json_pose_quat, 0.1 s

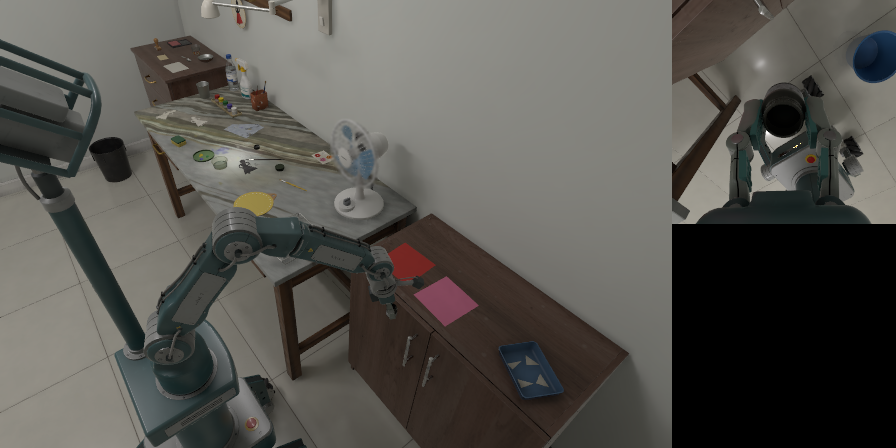R 551 -240 168, 22 -14 -97, -55 -84 0, 28. Base. Camera -2 -729 1138, 44 60 -67, 80 -60 0
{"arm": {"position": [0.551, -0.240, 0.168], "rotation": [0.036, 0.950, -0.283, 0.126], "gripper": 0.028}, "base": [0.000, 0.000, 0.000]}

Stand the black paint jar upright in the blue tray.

{"arm": {"position": [0.551, -0.241, 0.167], "gripper": 0.000}, "base": [-0.003, -0.036, 0.000]}
